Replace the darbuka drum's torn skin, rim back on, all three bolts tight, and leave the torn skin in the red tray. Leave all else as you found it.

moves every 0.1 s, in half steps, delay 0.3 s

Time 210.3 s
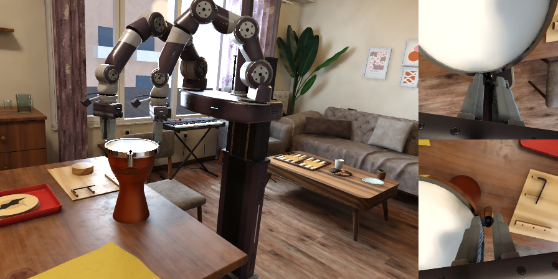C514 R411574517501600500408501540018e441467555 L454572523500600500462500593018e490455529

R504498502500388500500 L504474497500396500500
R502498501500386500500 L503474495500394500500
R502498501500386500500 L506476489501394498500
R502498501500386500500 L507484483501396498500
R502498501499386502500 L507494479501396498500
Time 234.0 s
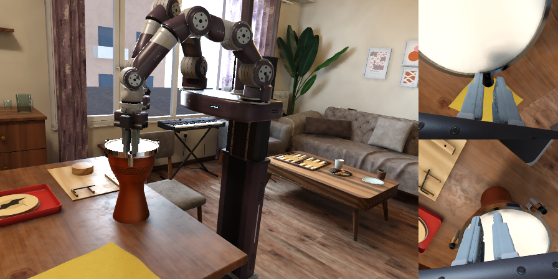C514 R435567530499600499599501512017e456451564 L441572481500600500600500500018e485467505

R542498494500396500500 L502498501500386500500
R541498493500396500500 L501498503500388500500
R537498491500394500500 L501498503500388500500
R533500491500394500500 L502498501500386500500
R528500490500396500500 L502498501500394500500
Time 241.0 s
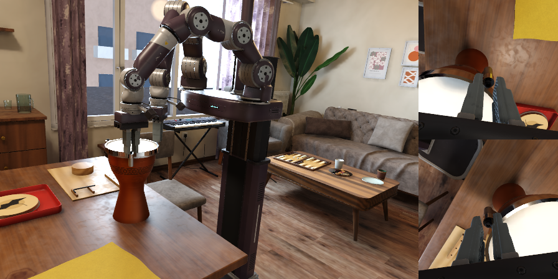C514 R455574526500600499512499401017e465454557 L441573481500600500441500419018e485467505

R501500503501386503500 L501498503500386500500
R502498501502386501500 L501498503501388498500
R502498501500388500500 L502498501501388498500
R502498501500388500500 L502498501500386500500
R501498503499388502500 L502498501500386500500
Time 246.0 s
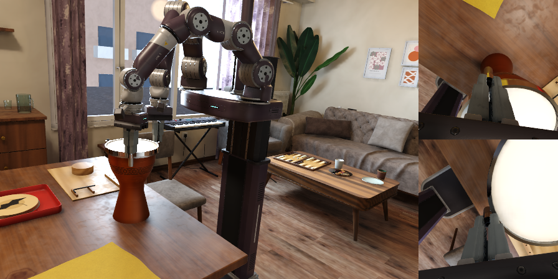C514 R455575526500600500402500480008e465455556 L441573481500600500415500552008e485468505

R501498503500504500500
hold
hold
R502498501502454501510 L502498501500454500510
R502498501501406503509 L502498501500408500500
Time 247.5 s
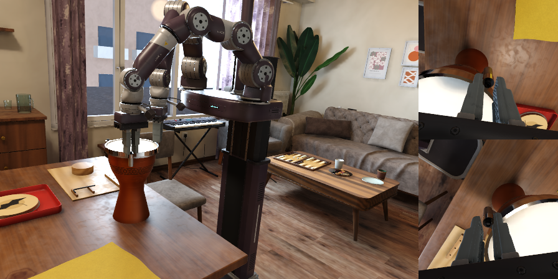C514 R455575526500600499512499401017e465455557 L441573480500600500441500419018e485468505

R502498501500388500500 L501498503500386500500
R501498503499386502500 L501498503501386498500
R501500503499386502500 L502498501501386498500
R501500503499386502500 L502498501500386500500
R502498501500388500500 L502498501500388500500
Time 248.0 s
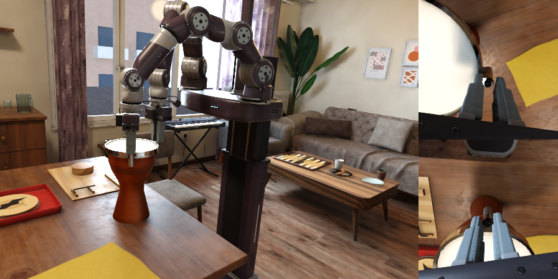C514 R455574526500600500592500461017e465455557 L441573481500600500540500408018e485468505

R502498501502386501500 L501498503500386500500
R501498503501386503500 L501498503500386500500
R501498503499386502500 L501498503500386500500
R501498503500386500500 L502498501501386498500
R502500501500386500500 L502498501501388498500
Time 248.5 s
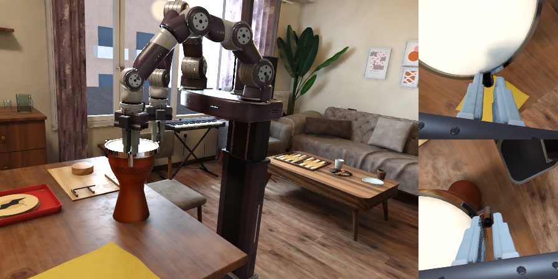C514 R455574526500600501580500560017e465455556 L441573480500600500599500489018e485467505

R502500501499388502500 L502498501500388500500
R501498503499388502500 L501498503500386500500
R501498503499388502500 L501498503500386500500
R502498501500386500500 L501498503500386500500
R502498501500386500500 L502498501500388500500
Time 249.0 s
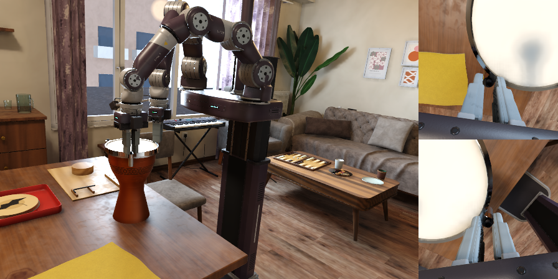C514 R455575526500600500489500599017e465455557 L441573480500600500560500580018e485468505

R501498503499394502500 L502498501500394500500
R501498503499434502500 L502498501500434500500
R502498501500474500483 L501498503500476500482
R502498501500500500500 L501498503500500500500
R501500503500516500500 L502498501498514499500
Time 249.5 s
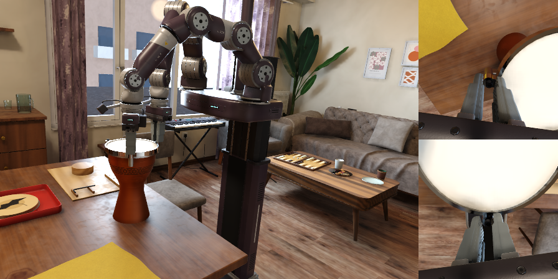C514 R455574526500600500415500552017e465455557 L441573480500600500473500596018e485467505

R502498501500552500500 L502500501500552500500
R502498501500590500500 L502500501499590502500
R502498501500610500500 L502500501499610502500
R501498503498612499500 L502500501499614502500
R501498503498612499500 L502500501500614500500
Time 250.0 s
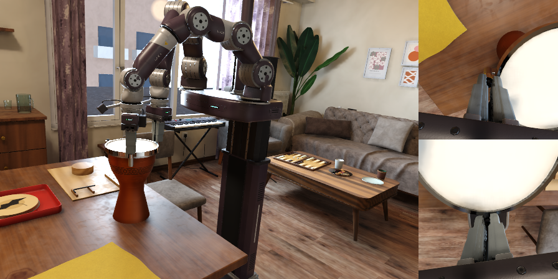C514 R455574526500600500437499578009e465455556 L441573481500600500507500600009e485467505

R501498503501612498500 L500500500499612502500
R501498503501612498500 L500500500499612502500
R501498503501612498500 L500500500497612501500
R501498503501612498500 L500500500497612501500
R501498503501612498500 L500498500499612502500
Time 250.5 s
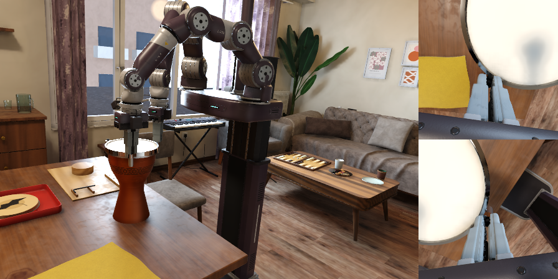C514 R455574526500600500535500594009e465455557 L441573481500600501590500544009e485468505

R501498503501614498500 L500498500499614502500
R501498503501612498500 L500498500499612502500
R503498504500614500500 L500498500499614502500
R503498504500612500500 L500498500499612502500
R503498504501612498500 L500498500499612502500
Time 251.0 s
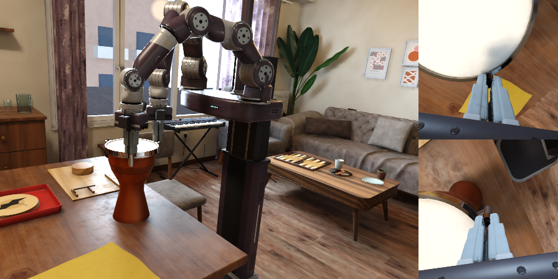C514 R455574525501600500598500517009e465455556 L441573481500600501584500445009e485468505

R503498504501614498500 L500500500499612502500
R502498501499614497500 L502500501499612502500
R500498500498614499500 L504500500499614502500
R500500500500612500500 L503500499499614502500
R499500502500612500500 L503500499497614501500
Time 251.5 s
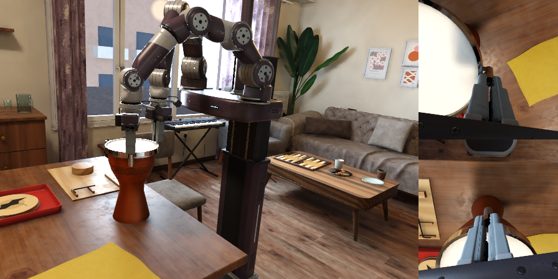C514 R455574526500600500565500424008e465455556 L440573481500600501496501400008e485468505

R501500503500614500500 L501500498497614501500
R501500503500614500500 L500500500499612502500
R501500503498614499500 L500500500499614502500
R501500503498614499500 L499500502499614502500
R501500503498612499500 L501500503499612502500
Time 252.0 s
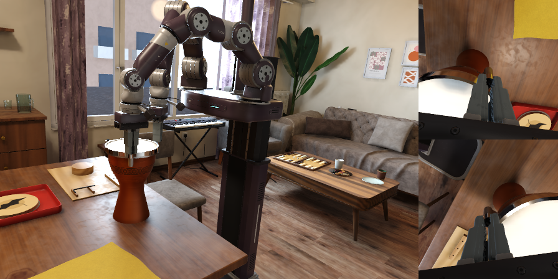C514 R455574526500600500468500405008e465455556 L441573480500600500412500453008e485468505

R501500503501614498500 L501500503499614502500
R502500501500614500500 L502500501499614502500
R502500501500606500500 L502500501499606502500
R502500501500566500500 L502500501499566502500
R502500501500524500500 L504500502500524500500
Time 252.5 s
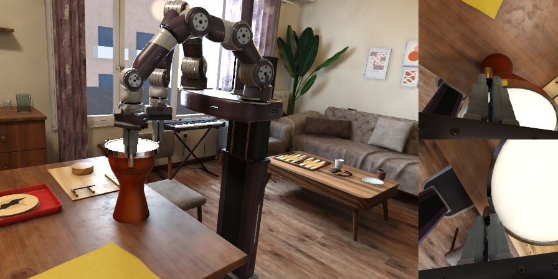C514 R455574526500600500402500480009e465455556 L441573480500600500415500553008e485468505

hold
hold
R502500501499500502510 L504500502500500500510
L504500502500500500509
hold
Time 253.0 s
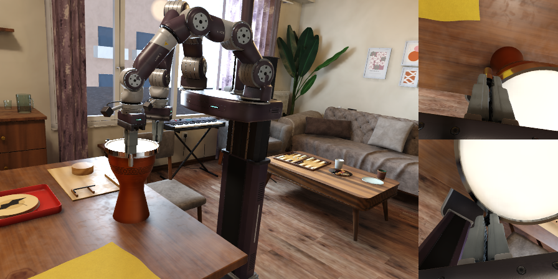C514 R455574526500600500400500510008e465455556 L441573480500600500434500575008e485468505

hold
hold
hold
L500496500
R500492500 L499490502
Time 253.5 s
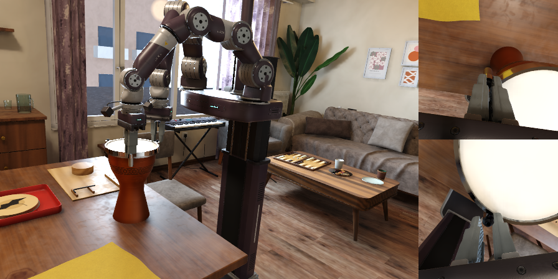C514 R455575526499600500400499510018e465455556 L441573481500600500434500575017e485468505

R499484502 L501482503
R500472504498500499500 L504470502499500502500
R499464506496502500532 L510462503497500505533
R491460509489504503500 L517456507493500512500
R484460512484506507500 L525456509490498518500
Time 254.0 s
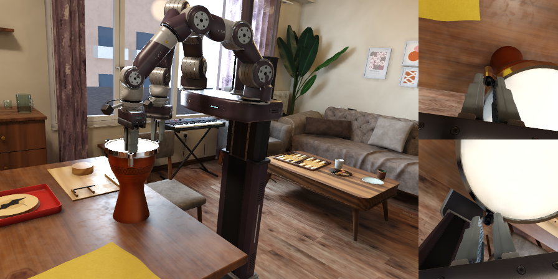C514 R455571526500600500400500510018e466452558 L441570480499600500434500575017e486465506

R475464516479510509500 L534460509486496525500
R469468519474512511500 L540466511484496530500
R466470520470512513500 L544468511481498531500
R466472520470514513500e506484556 L546468512481498531500e536474518
R463474521469514515500e502486549 L546466512480496532500e561462529
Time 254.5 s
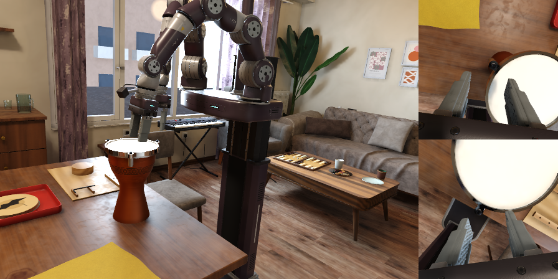C514 R449562529493598483402496517050e466444570 L448560482481598489433495574050e499451512

R460472523471514516500e498484540 L546464512482496533500e567472532
R459470525471514519500 L547466510480496532500
R460470523471516519500 L547466510480496532500
R461472524471516519500e496494520 L547466510479496530500e534484517
R461470524471516519500 L545466509479496530500
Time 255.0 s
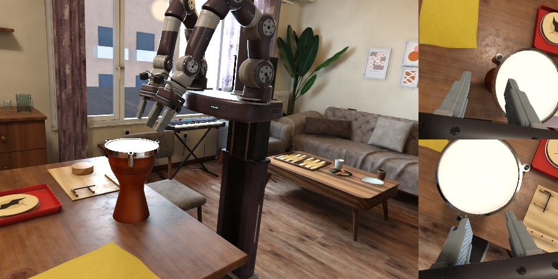C514 R440555534477588459406490531050e467440582 L459551486453584472434488574050e515442520

R460470523473514519500 L541470509483494527500
R461472524475514520500 L535476508485496524500
R467474523478514520500 L525480505489498517500
R473478519481512517500 L517488502492498510500
R481484514487508511500 L506494501
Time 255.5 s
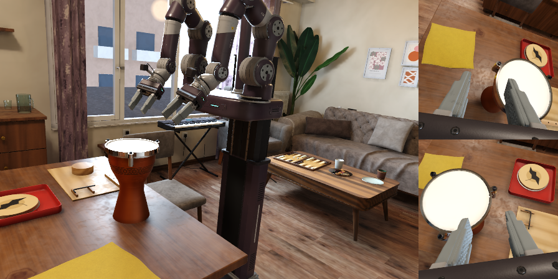C514 R430547540457570443413485546050e466440588 L470543489435563458435482574050e524440524

R486488508492506507500
R494494503495504504500
R497498501 L500500500499500502500
hold
hold
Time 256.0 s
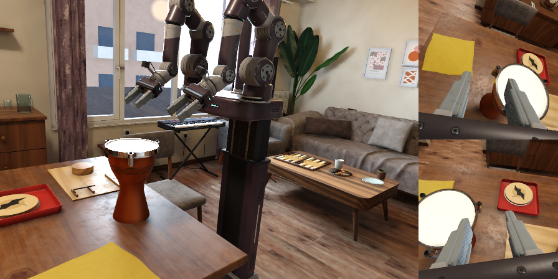C514 R425543543447559439418483554050e466441589 L472541489433559456435482574050e525440525

hold
hold
L500500500
hold
L500500500
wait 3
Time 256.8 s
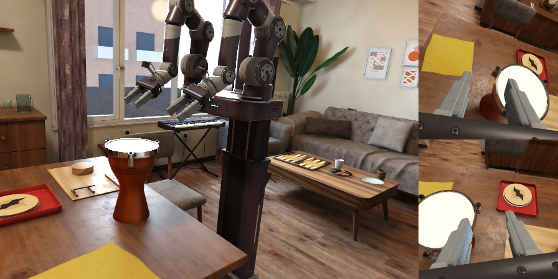C514 R425543543447559439418483555050e465442589 L472542489432559455435482574050e525441524

hold
hold
hold
hold
hold
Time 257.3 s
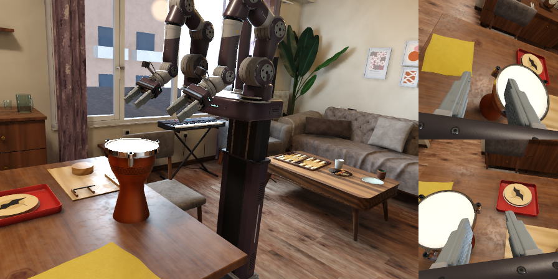C514 R425543543447559439418483555050e465442589 L472542489432559455435482574050e525441524

hold
hold
hold
hold
hold
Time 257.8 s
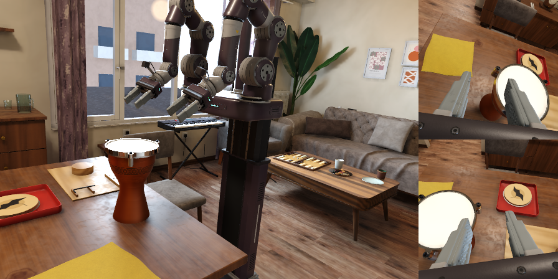C514 R425543543447559439418483555050e465442589 L472542489432559455435482574050e525441524

done
